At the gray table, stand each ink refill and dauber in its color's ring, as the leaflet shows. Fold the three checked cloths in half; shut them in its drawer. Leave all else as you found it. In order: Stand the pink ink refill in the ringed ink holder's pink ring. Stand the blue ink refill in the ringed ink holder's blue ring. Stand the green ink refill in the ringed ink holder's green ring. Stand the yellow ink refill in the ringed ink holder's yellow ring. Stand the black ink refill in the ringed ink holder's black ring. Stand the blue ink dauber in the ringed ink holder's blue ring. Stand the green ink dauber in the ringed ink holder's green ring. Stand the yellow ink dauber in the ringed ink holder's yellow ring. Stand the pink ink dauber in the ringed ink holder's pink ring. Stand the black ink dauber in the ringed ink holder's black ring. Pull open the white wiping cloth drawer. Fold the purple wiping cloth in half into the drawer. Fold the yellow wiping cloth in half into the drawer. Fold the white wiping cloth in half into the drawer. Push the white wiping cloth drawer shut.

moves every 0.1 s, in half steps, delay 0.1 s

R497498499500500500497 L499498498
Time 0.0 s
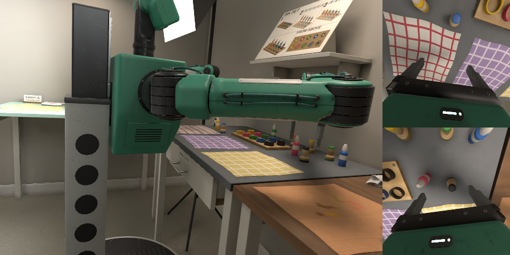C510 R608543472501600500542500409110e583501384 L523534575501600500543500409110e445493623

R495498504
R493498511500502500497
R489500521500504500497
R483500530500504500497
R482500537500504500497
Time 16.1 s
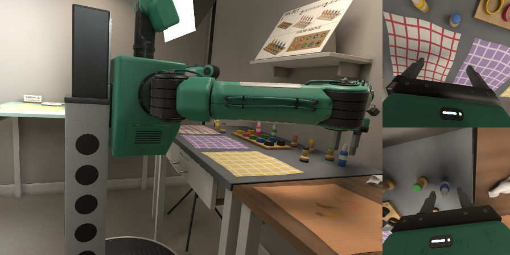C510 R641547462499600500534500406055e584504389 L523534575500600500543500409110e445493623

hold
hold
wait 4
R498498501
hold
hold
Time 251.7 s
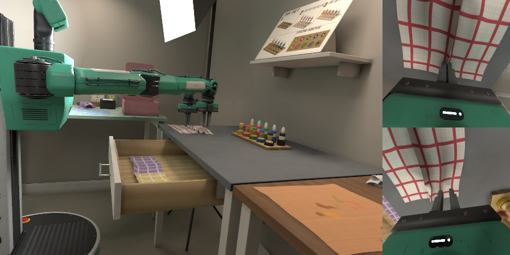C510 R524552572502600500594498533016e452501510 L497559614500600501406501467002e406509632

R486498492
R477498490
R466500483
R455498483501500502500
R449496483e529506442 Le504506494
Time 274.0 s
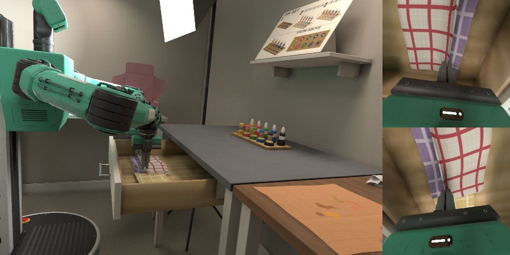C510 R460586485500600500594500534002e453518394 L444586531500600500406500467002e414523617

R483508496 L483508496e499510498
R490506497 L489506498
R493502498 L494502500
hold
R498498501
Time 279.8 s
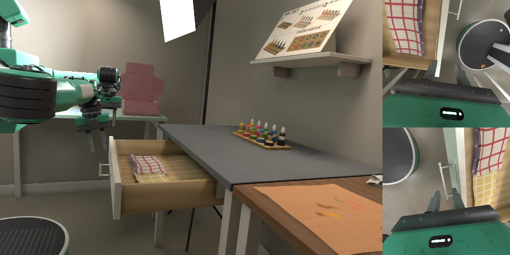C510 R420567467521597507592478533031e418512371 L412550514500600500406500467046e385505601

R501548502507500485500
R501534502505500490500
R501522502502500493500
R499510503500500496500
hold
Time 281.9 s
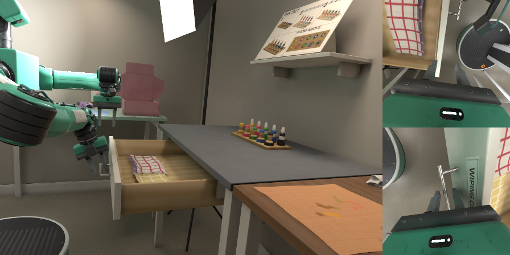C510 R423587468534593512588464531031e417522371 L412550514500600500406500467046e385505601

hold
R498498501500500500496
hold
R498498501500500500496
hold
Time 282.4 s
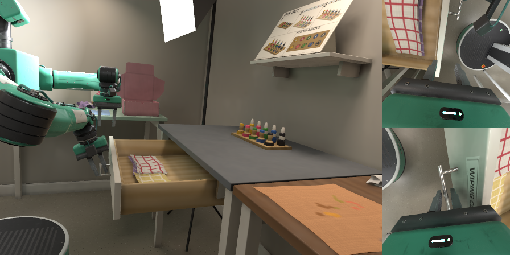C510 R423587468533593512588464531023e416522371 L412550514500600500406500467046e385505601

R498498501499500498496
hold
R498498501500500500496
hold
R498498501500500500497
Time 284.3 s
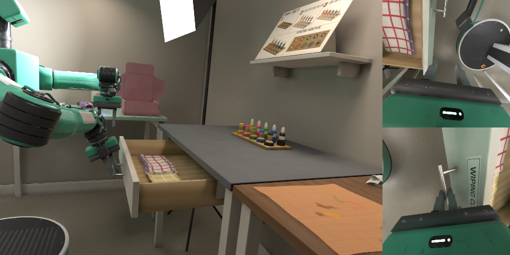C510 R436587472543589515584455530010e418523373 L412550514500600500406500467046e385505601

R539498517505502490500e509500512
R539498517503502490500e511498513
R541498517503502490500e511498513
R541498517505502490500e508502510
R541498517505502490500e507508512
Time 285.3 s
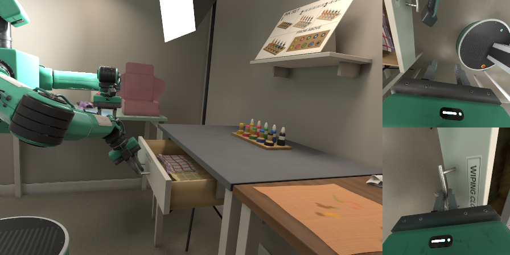C510 R458587480556580520576440527010e422524379 L412550514500600500406500467046e385505601

R538498516
R536498516501502497500
R538498516
R536498516
R538498516
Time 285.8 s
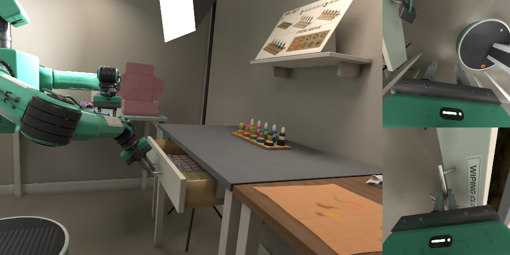C510 R469587484558579520574439527010e425524383 L412550514500600500406500467046e385505601

R539498517
R539498517e514498525
R536498516e513496523
R536498516e512496521
R534498515
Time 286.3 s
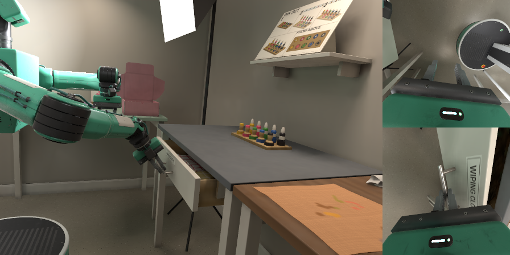C510 R480587487558579520574439527010e428524388 L412550514500600500406500467046e385505601

R528498513
R519498510
R512498508
R506498504
hold
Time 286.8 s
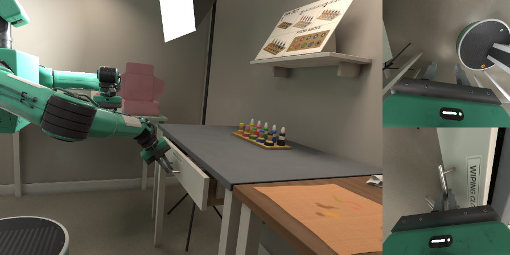C510 R486587490558579520574439527010e430523392 L412550514500600500406500467046e385505601

hold
R499498503
R501498504
R506498504
R508498505
R508498505
R507498506
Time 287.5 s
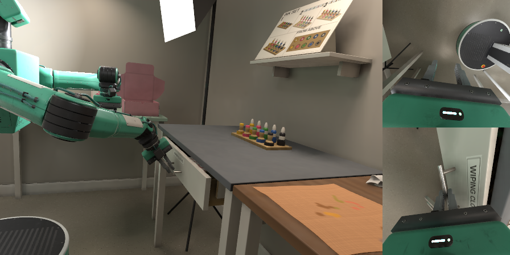C510 R487587490558579520574439527010e430524392 L412550514500600500406500467046e385505601

R507498506
R507498506
R507498506
R507498506
R508498505
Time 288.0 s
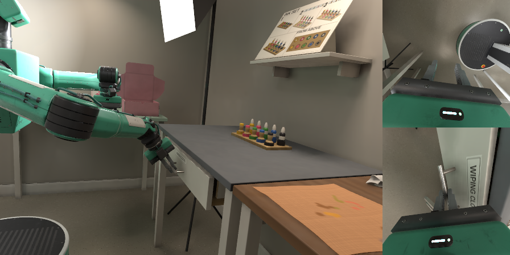C510 R489587491558579520574439527010e431524394 L412550514500600500406500467046e385505601

R508498505
R507498506
R506498504
R506498504
R507498506
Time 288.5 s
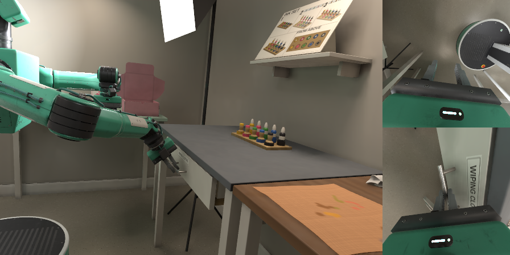C510 R492587492558579520574439527010e431524395 L412550514500600500406500467046e385505601

R508498505
R508498505
R498498501500500500500
hold
hold
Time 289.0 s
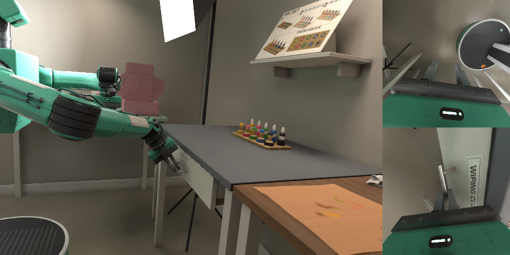C510 R492587492558579520575439527010e431524396 L412550514500600500406500467046e385505601

R499498503
hold
hold
R498498501500500500500
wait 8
R498498501500500500518
hold
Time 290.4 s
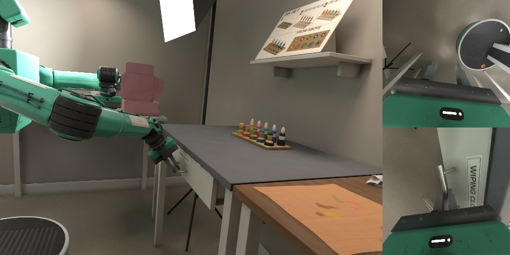C510 R492587492557579520575439527010e431524396 L412550514500600500406500467046e385505601

hold
hold
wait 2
R491486499501502497500 L498498501500500500507
R483476496 L498498501500500500514
R473462491
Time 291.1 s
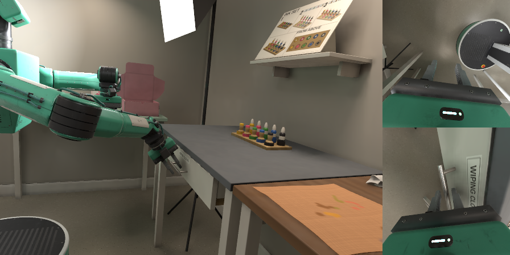C510 R492586492558579520574439526028e431524395 L412550514500600500406500467053e385505601

R466454489502500499507 L496498501500500500507
R459450488501500504500
R455450483497500510518 L498498501500500500508
R450454480493500515500
R445458480493500520515 L498500501499500498507
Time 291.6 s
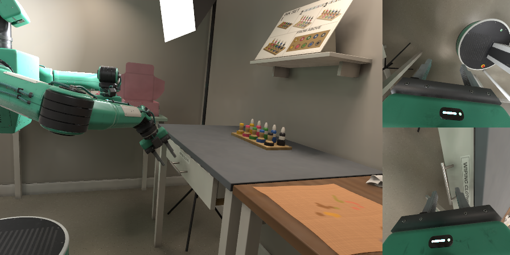C510 R483575489556580520576440526050e429519389 L412550514500600500406500467075e385505601

R444460481491500522500
R444458481491500522515e498466490 L496498501500500500507
R443458479491500522500
R445458478491500522514 L498498501500500500507
R443458479490500523500
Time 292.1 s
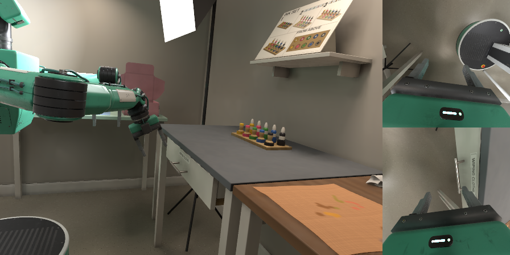C510 R468564483540591514586458529080e428511385 L412550514500600500406500467089e385506601

R443460479490500523512 L498498501500500500507
R448462481493500520500
R456466485494500517504 L498498501500500500507
R466474489495500515500
R478482493495500510500
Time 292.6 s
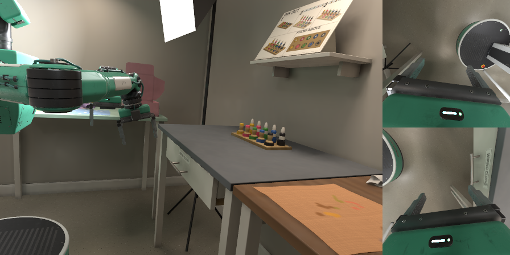C510 R455555478522597508592477531110e427506383 L412550514500600500406500467110e385506601

R488492496
hold
hold
hold
hold
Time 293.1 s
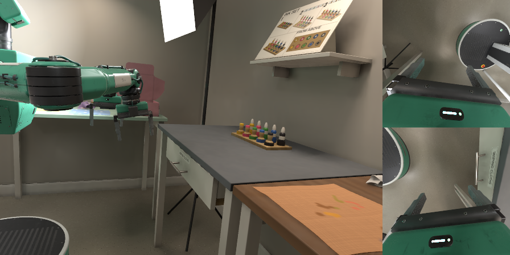C510 R452553477518598506593481532110e426505383 L412550514500600500406500467110e385506601

hold
hold
hold
hold
hold
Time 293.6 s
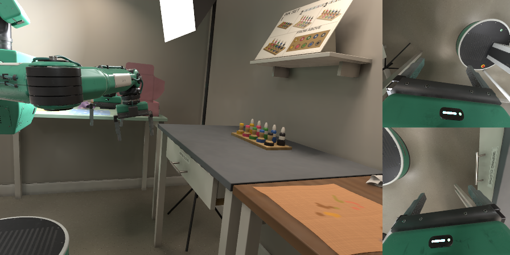C510 R452553477518598506593481532110e427505383 L412550514500600500406500467110e385506601

done
